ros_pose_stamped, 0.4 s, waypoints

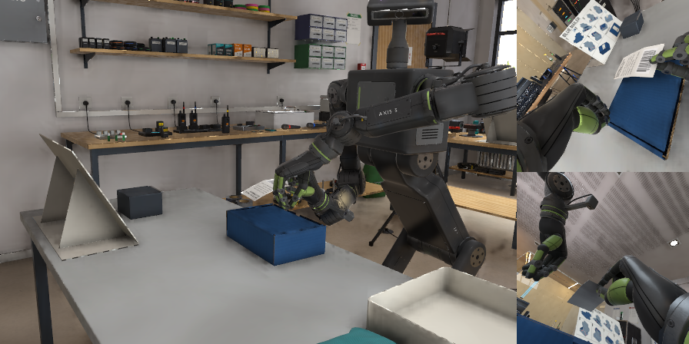R 423 22 939, 100 6 4, -4 -1 100, 0, tips 16 43 123, 16 55 125, 7 45 64, -10 42 57, -22 41 52. L 484 154 924, 6 -7 -100, -81 57 -9, 0, tips 15 -42 123, 21 -53 125, 4 -50 125, -12 -51 121, -28 -53 109. Base. Camera 1013 1016 1202, -45 -87 -20, -89 46 1
right_pose: {position: {x: 0.4225, y: 0.0219, z: 0.9393}, orientation: {x: 0.475, y: 0.503, z: 0.527, w: 0.494}}
right_gripper: {position: 0.0000}
right_thumb: {thumb_x: 0.0155, thumb_y: 0.0433, thumb_z: 0.1232}
right_index: {index_x: 0.0163, index_y: 0.0548, index_z: 0.1247}
right_middle: {middle_x: 0.0067, middle_y: 0.0449, middle_z: 0.0645}
right_ring: {ring_x: -0.0098, ring_y: 0.0419, ring_z: 0.0574}
right_little: {little_x: -0.0218, little_y: 0.0412, little_z: 0.0523}
left_pose: {position: {x: 0.4844, y: 0.1542, z: 0.9242}, orientation: {x: -0.459, y: 0.887, z: -0.044, w: 0.012}}
left_gripper: {position: 0.0000}
left_thumb: {thumb_x: 0.0153, thumb_y: -0.0417, thumb_z: 0.1235}
left_index: {index_x: 0.0210, index_y: -0.0527, index_z: 0.1253}
left_middle: {middle_x: 0.0038, middle_y: -0.0498, middle_z: 0.1247}
left_ring: {ring_x: -0.0123, ring_y: -0.0510, ring_z: 0.1214}
left_little: {little_x: -0.0279, little_y: -0.0530, little_z: 0.1095}
base: {forward: 0.0000, left: 0.0000, turn_left: 0.000}

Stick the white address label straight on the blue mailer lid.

right_pose: {position: {x: 0.4223, y: 0.0255, z: 0.9028}, orientation: {x: 0.477, y: 0.510, z: 0.525, w: 0.485}}
right_thumb: {thumb_x: 0.0172, thumb_y: 0.0483, thumb_z: 0.1213}
right_index: {index_x: 0.0168, index_y: 0.0506, index_z: 0.1234}
right_ring: {ring_x: -0.0106, ring_y: 0.0417, ring_z: 0.0576}
right_little: {little_x: -0.0215, little_y: 0.0413, little_z: 0.0523}
left_pose: {position: {x: 0.4867, y: 0.1168, z: 0.9136}, orientation: {x: -0.459, y: 0.887, z: -0.044, w: 0.012}}
left_thumb: {thumb_x: 0.0155, thumb_y: -0.0442, thumb_z: 0.1233}
left_index: {index_x: 0.0208, index_y: -0.0510, index_z: 0.1252}
left_middle: {middle_x: 0.0038, middle_y: -0.0494, middle_z: 0.1245}
left_ring: {ring_x: -0.0123, ring_y: -0.0512, ring_z: 0.1211}
left_little: {little_x: -0.0278, little_y: -0.0530, little_z: 0.1095}
